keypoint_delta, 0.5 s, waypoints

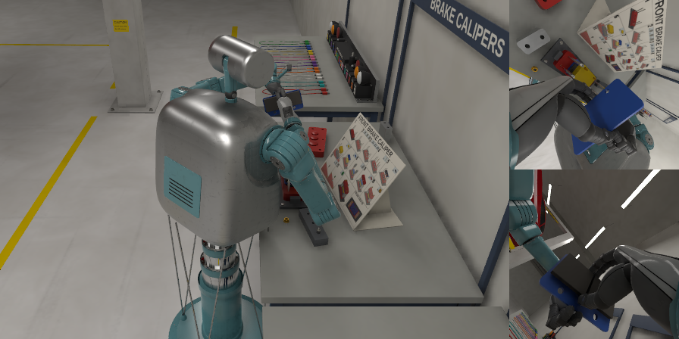R 117 743 1696, -2 18 98, -26 -95 17, 48, tips 15 14 124, 24 76 125, 6 76 125. L 120 759 1717, 5 -21 -98, -25 -95 19, 71, tips 15 -3 124, 24 -89 125, 7 -89 125. Base. Camera 1074, 1 53 85, 100 -1 0

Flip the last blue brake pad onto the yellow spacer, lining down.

R500499500502508498497491501t500495500i500507500m500507500 L500500500504514496496485502t502464495i499518499m500517497 B500500500
